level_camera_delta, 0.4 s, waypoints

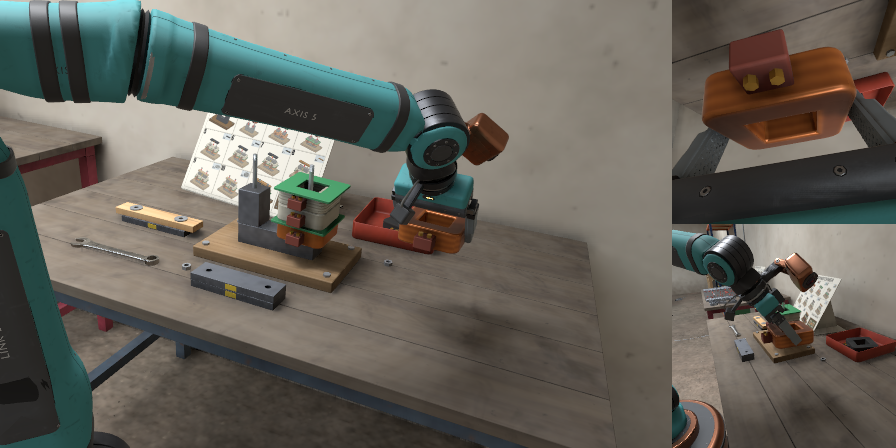R 194 331 801, 24 83 51, -90 0 43, 104. Camera 520, 3 39 92, 100 -8 0

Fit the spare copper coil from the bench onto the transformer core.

R376429585500497500490
